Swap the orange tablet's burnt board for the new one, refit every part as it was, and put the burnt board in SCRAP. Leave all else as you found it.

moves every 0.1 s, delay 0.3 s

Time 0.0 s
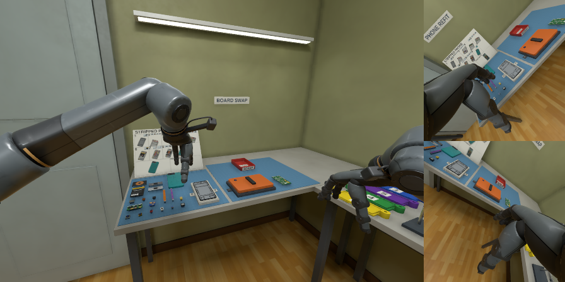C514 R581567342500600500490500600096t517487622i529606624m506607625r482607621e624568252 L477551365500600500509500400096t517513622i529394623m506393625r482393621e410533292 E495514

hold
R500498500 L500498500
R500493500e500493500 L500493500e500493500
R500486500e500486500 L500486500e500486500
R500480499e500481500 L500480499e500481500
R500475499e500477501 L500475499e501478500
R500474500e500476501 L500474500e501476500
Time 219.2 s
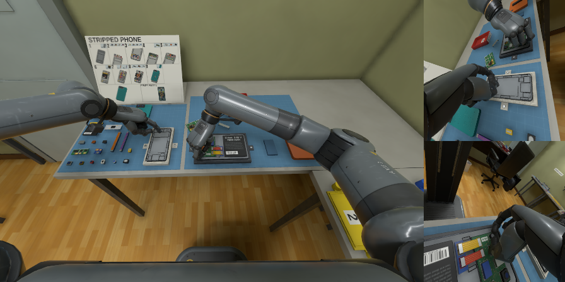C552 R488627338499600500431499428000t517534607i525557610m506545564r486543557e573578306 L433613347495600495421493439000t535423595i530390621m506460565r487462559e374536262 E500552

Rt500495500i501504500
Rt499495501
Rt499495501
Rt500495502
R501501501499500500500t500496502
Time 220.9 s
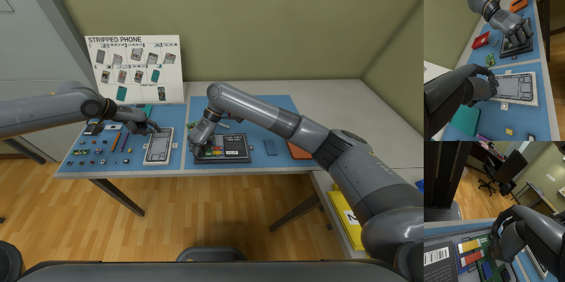C552 R488626338495600493431491428002t517531608i525556609m506543574r487541566e572578306 L433613347495600495421493439000t535423595i530390621m506460565r487462559e374536262 E500552

Rt500505500
Rt500505500
Rt500505500
Rt500500499
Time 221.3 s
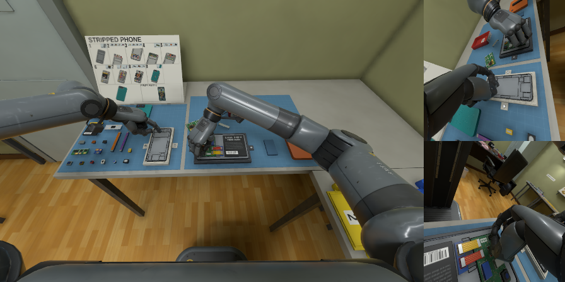C552 R488626338495600493431491428000t517536608i524551609m506544575r487541567e572578306 L433613347495600495421493439000t535423595i530390621m506460565r487462559e374536262 E500552

R500503500t501502498i500497498m500500499r500500499
R500506500m500500497r500500497
R500507499t501506498i499495497
R501508499t501505499m500500497r500500497
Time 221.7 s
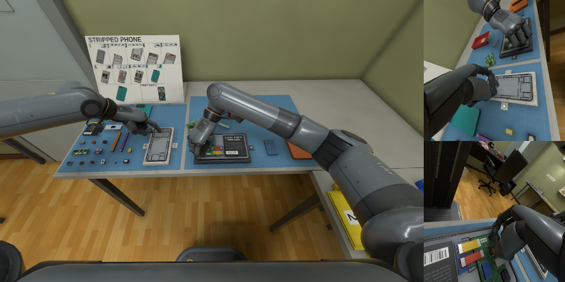C552 R488626338495600493431491428000t517538608i524551609m506544575r487541567e572578306 L433613347495600495421493439000t535423595i530390621m506460565r487462559e374536262 E500552

R501511499t501508497i499492496m500500497r500500497
R501513500t502509496i499491494m500500497r500500497
R501513500m500500497r500500497
Ri499492496m500500497r500500497
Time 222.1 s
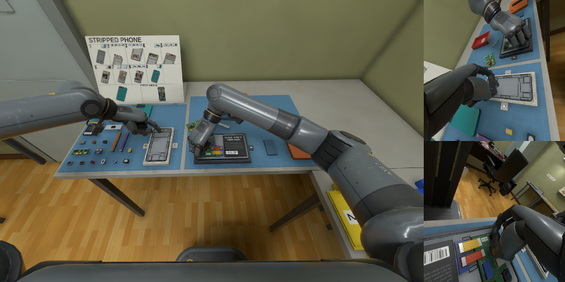C552 R488627338494600493431491428000t517539606i524550608m506544571r487541563e572579306 L433613347495600495421493439000t535423595i530390621m506460565r487462559e374536262 E500552

R501512500t502508498m500500497
Rm500500497r500501498
R501511500
R501505500i499491495m500501498r500501498
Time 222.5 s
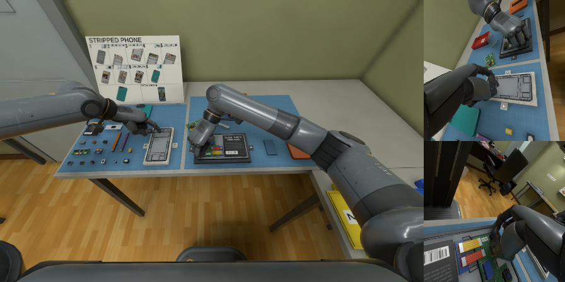C552 R487627339494600493431491428000t517540605i524549607m506544567r487541559e572579306 L433613347495600495421493439000t535423595i530390621m506460565r487462559e374536262 E500552

R501498500
R503490503500505499500t502509497r500501499e508493501
R505483508500511499500t502508497i499492495
R508483513500516500500t501500501i500500499m500500502r500500502
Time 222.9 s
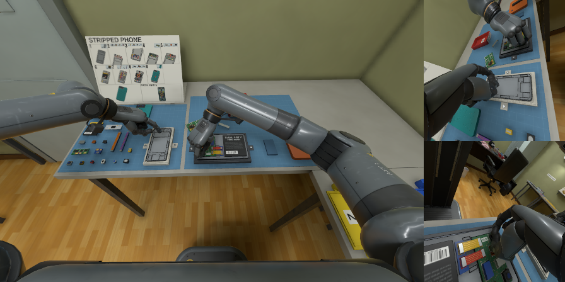C552 R488627338495600493431491428000t517541606i524549608m506544564r487542557e572579306 L433613347495600495421493439000t535423595i530390621m506460565r487462559e374536262 E500552

R510488516500518500500t501484504i502517503m500499507r500499505
R512493520501519499500t501475505i503529503m500500508r500498509
R512495521501519499500t500475502i502526502m500500506r500498507
R512497520500518499500t500485500m500500505r500499505
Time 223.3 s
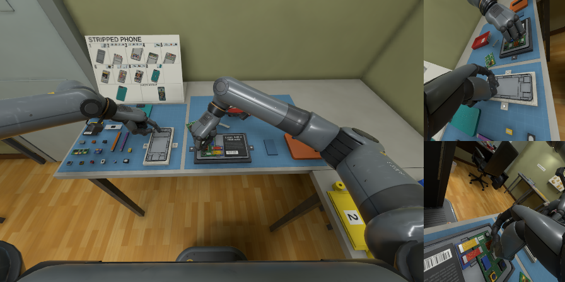C552 R490621342495600494419492442000t516540607i524551609m506545565r487542558e576576305 L433613347495600495421493439000t535423595i530390621m506460565r487462559e374536262 E500552

R512497520500519499500
R512498521501519499500
R512500521501519499500
R512501521500519499500
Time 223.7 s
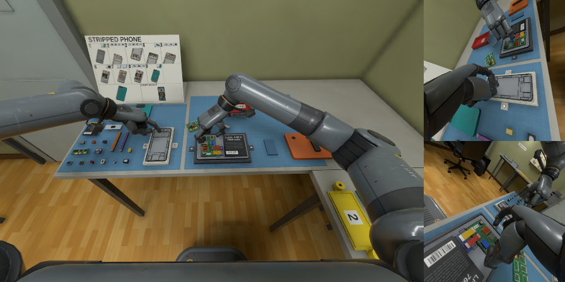C552 R495619351495600495406494467031t517514610i527579611m506544574r487540566e582575303 L433613347495600495421493439000t535423595i530390621m506460565r487462559e374536262 E500552

R512501521500519499500e508496497
R512502521501519499500e508495497
R512503521501519499500
R512504520501519499500
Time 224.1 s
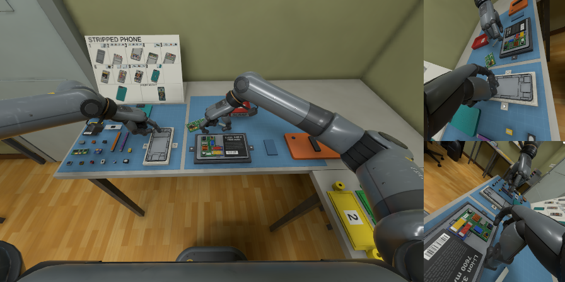C552 R500618359495600497400495492032t517513610i527580611m506544575r487540567e586575301 L433613347495600495421493439000t535423595i530390621m506460565r487462559e374536262 E500552

R512505520501518499500
R511507520501518499500
R510510519501519499500
R510513517501519499500
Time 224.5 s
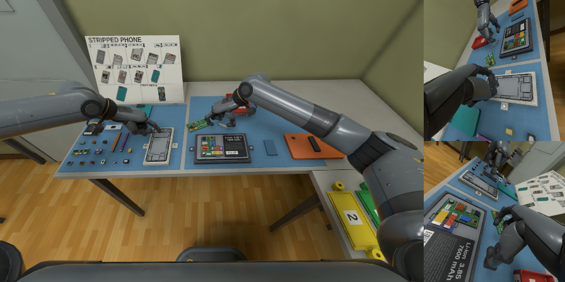C552 R506620370496600499403497524032t517513610i527580611m506544575r487540567e589574300 L433613347495600495421493439000t535423595i530390621m506460565r487462559e374536262 E500552

R508515514501518499500
R505515509501514499500
R502513504501509499500
R501508501
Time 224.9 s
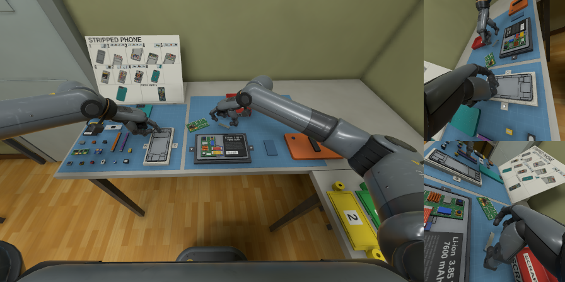C552 R510624377498600500412498548032t517513610i527580611m506544575r487540567e590575299 L433613347495600495421493439000t535423595i530390621m506460565r487462559e374536262 E500552

R500503500500501500500
hold
hold
R501502499
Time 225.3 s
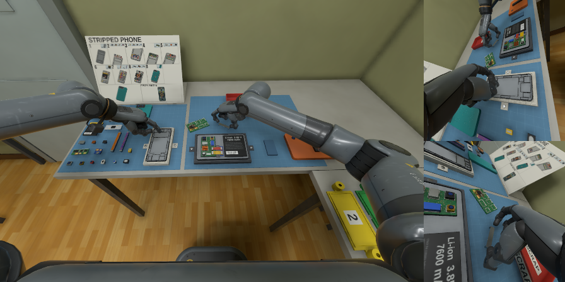C552 R511629380499600501420498560032t517513610i527580611m506544575r487540567e590578298 L433613347495600495421493439000t535423595i530390621m506460565r487462559e374536262 E500552

R501505499500499500500
R501506499
R500505500
R500503500
hold
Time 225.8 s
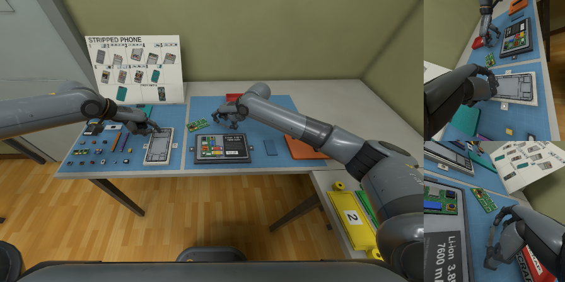C552 R511631380499600501420498560032t517513610i527580611m506544575r487540567e589578297 L433613347495600495421493439000t535423595i530390621m506460565r487462559e374536262 E500552

Rt500503498i500497498
R500500500t500505498i499495498
Rt500501500i500499500
Rt501503501i500497500m500500499r500500499
Rm500500497r500500498
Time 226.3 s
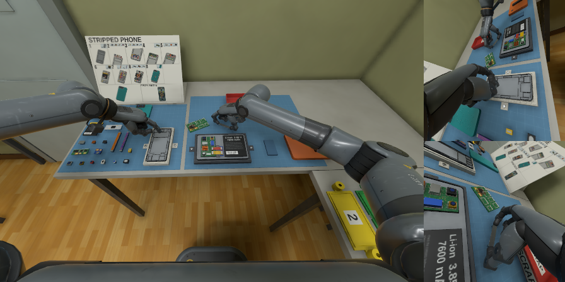C552 R511632380498600501420498560030t517514609i527579610m506544575r487540567e589579297 L433613347495600495421493439000t535423595i530390621m506460565r487462559e374536262 E500552

Rt501504499i500496499r500500497
Rt500503499m500500497
Rr500501498
hold
Rm500500499
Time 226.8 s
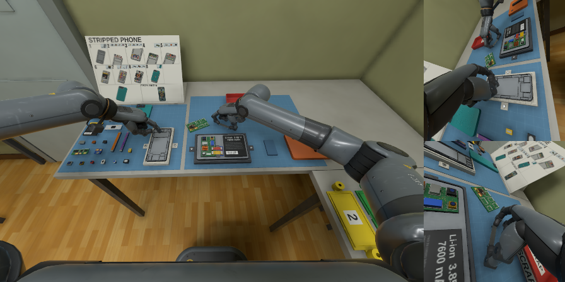C552 R511632380498600501420498560029t517515609i527578610m506544572r487540565e589579297 L433613347495600495421493439000t535423595i530390621m506460565r487462559e374536262 E500552

R500499500
R500497500
R500494500
R500492500t501504498i500496498
R500490500t501505498m500500499r500500499
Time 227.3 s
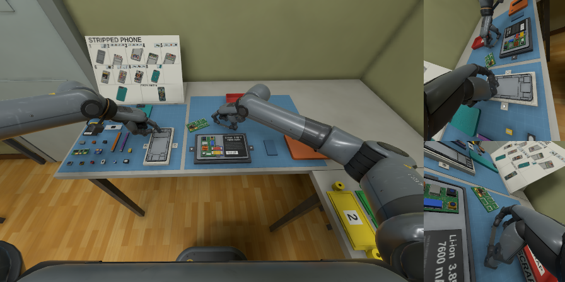C552 R511632380498600501420498560028t517515609i527577610m506544570r487541563e589579297 L433613347495600495421493439000t535423595i530390621m506460565r487462559e374536262 E500552

R500490500t501507498i500494498r500500498
Rt500507499i499492498m500500498
R500498500t500508499r500500498
Rm500500498
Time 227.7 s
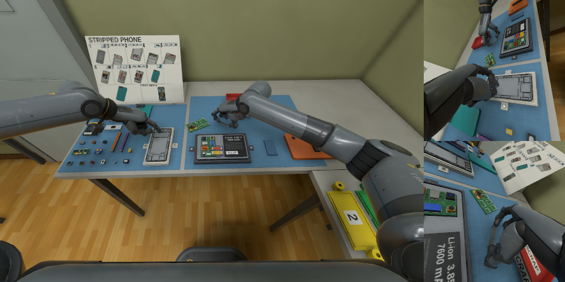C552 R511629379498600501420498560028t517516608i527577609m506544570r487541562e590578297 L433613347495600495421493439000t535423595i530390621m506460565r487462559e374536262 E500552

Rt501509498i499491497
R500499500500501500500
R499493497500505499500t502511498i499489497m500500498r500501498
R499486493501509499500
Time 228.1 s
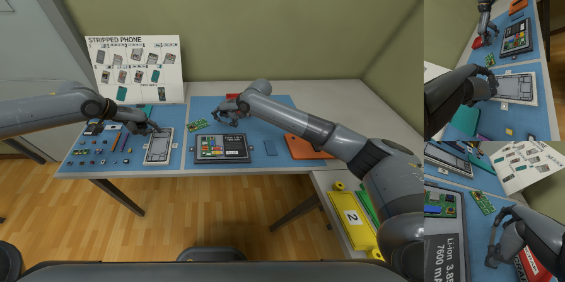C552 R511627380498600501420498560028t516516608i527577609m506544567r487541560e590577298 L433613347495600495421493439000t535423595i530390621m506460565r487462559e374536262 E500552

R497484487501513499500t502512497i499488496m500501498r500501498
R496485482500516499500e510498494
R495488478500518499500e508502493
R494491476501518499500e505507492
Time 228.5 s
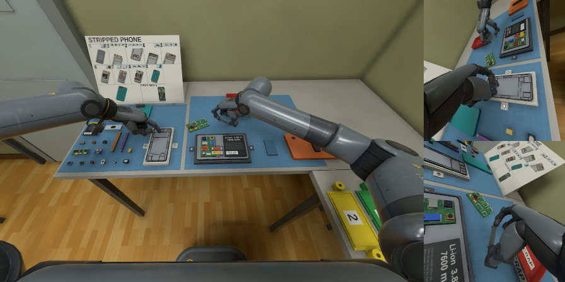C552 R511624378499600501424499565027t517516608i527577610m506544566r487542558e591577297 L433614347495600495421493439000t535423595i530390621m506460565r487462559e374536261 E500552

R494493474501518499500e502509493
R494495473500519499500e500509495
R493497473500519499500
R493499473501518499500
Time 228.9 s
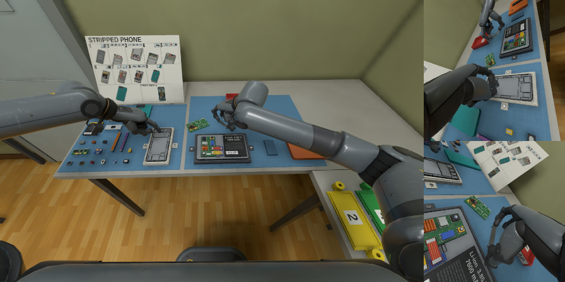C552 R509618369501600502443499582028t517516608i527577610m506545565r487542557e595578294 L433613347495600495421493439000t535423595i530390621m506460565r487462559e374536262 E500552

R494501473501518499500
R494503473500518499500
R494504474500518498500
R493507475500518498500
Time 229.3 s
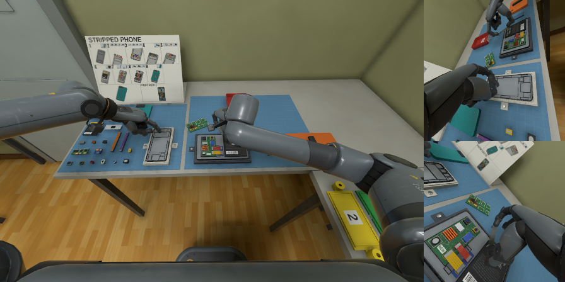C552 R506617356503600503472498596028t517516608i527577610m506545565r487542557e594583292 L433613347495600495421493439000t535423595i530390621m506460565r487462559e374536262 E500552

R494511478500517499500
R496514482501515499500
R498513489501510499500e490507500
R499510496500504499500
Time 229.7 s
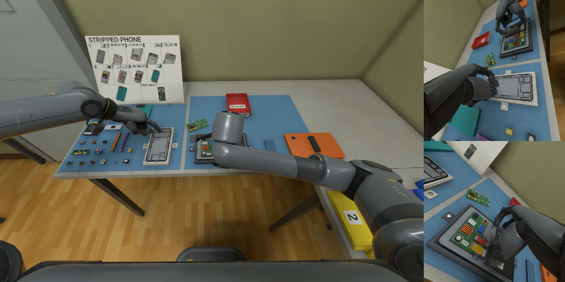C552 R504619345505600503499497600028t517516608i527577610m506545565r486542557e588589291 L433613347495600495421493439000t535423595i530390621m506460565r487462559e374536262 E500552

R500506500499501499500
hold
hold
hold
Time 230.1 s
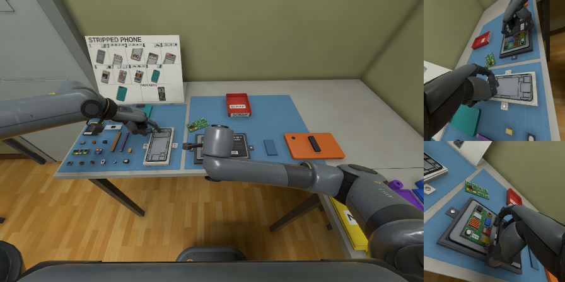C552 R503624341507600503512496599028t517516608i527577610m506545565r487542557e584593291 L433613347495600495421493439000t535423595i530390621m506460565r487462559e374536262 E500552

R501501499500500503500
R502502499500500505500
R503503500500500505500
R503503500500500505500
R502503500
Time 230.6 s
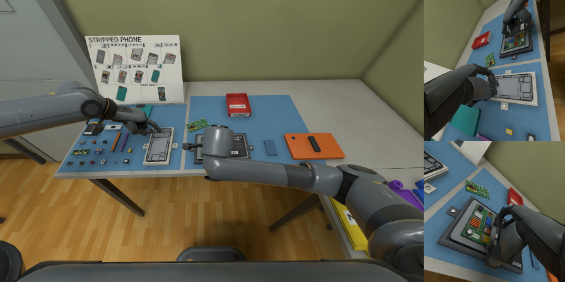C552 R503625341505600502512497599028t517516608i527577610m506545565r487542557e584593290 L433613347495600495421493439000t535423595i530390621m506460565r487462559e374536262 E500552

R501502500
R500502500
R500502500
hold
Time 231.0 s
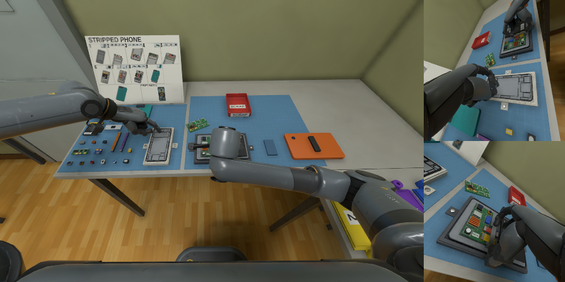C552 R504626341499600502512498599028t517516608i527577610m506545565r486542557e587594287 L433613347495600495421493439000t535423595i530390621m506460565r487462559e374536262 E500552

hold
R500503499t502515496i499485494m500500499r500501499
R501505499
R501507499i499484494r500500499
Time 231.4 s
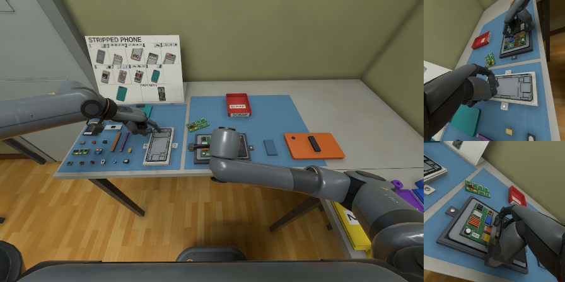C552 R504627341499600502512498599028t517517608i527577610m506545565r486542557e587594287 L433613347495600495421493439000t535423595i530390621m506460565r487462559e374536262 E500552

R501510499
R501513499
R501514499
R501514500
R501514500
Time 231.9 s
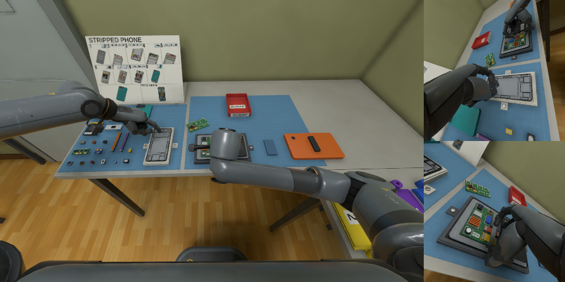C552 R504627341498600503512497599028t516517608i527577609m506545564r486543556e588595287 L433613347495600495421493439000t535423595i530390621m506460565r487462559e374536262 E500552

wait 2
R501511500
R501507500
R501503500
R501501500t501511498i499487497
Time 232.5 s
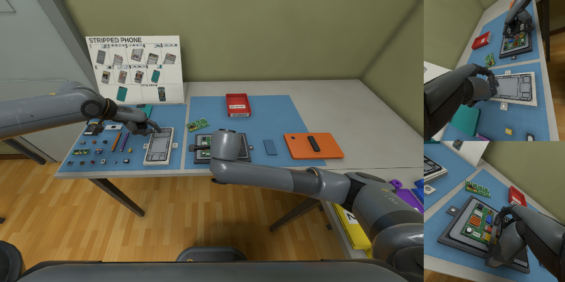C552 R504627342498600503512497599028t516517607i527578609m506545564r486543556e587595287 L433613347495600495421493439000t535423595i530390621m506460565r487462559e374536263 E500552

R501500500t501504499i500496499
Rt500500499i500501500
Rt500499500i500502502
Rt500497500i500503503
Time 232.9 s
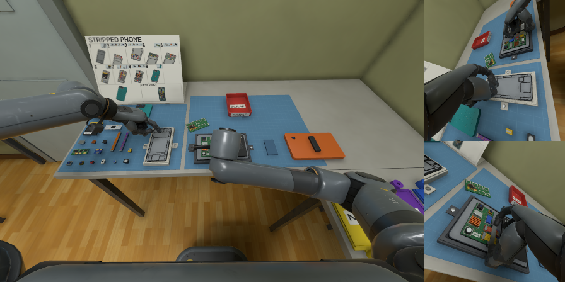C552 R504627341499600502512498599028t516517608i527578609m506545564r486543556e587595287 L433613347495600495421493439000t535423595i530390621m506460565r487462559e374536262 E500552

Rt500497502i500503504
hold
Rt500498501m500500501
Rt500498502i500499499m500499505r500499505
Rm500498507r500497506
Rt501499501m500499507r500498507
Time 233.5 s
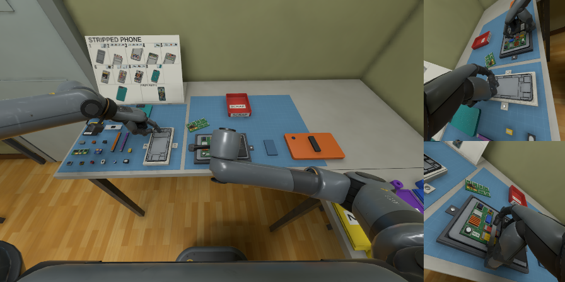C552 R504627341499600502512498599033t516514609i527582613m506545564r486543556e587595287 L433613347495600495421493439000t535423595i530390621m506460565r487462559e374536262 E500552

hold
hold
R500495499
R503489500500498500500t500503497i500497497m500500503r500500503
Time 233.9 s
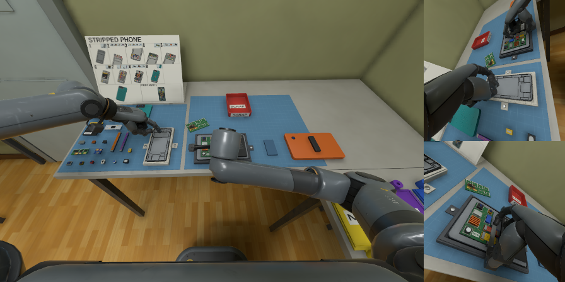C552 R504627341499600502512498599033t517512611i527581612m506543571r487540562e587595287 L433613347495600495421493439000t535423595i530390621m506460565r487462559e374536262 E500552

R513487502500493500500t500509497i499491497e518488497
R524488503500488500500t500512498i499488498e532481490
R533490504500485501500t500510499i499490499
R538493504500483501500t500502500
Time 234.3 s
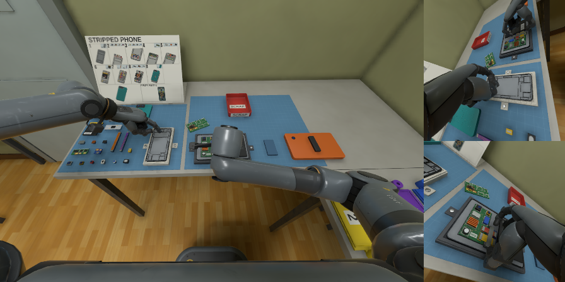C552 R505624341499600502510498600030t517514609i527578610m506543574r487540566e588594287 L433613347495600495421493439000t535423595i530390621m506460565r487462559e374536262 E500552

R540495504500482500500t500499500
R540496505500482500500t500499500i500499500
R540497505500482500500t500502500
R541497505500481500500t500500499i500499500
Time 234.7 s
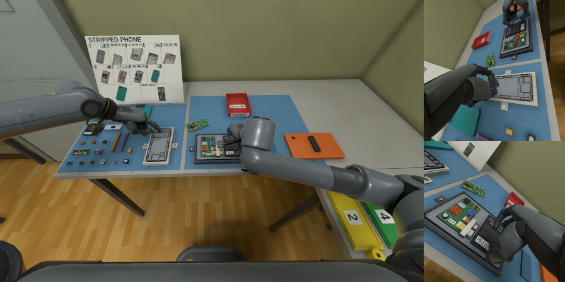C552 R520620343498600502486498599015t517524608i526567609m506544575r487540567e604585279 L433613347495600495421493439000t535423595i530390621m506460565r487462559e374536262 E500552

R541498505500481500500t500505498i499494498m500500498r500500498
R541498505500481500500t500501500i500499500m500500499r500500499
R542499505500481500500t501506499i500496498m500500498r500500499
R542499506500482501500t500500501i500503501m500500501r500500501
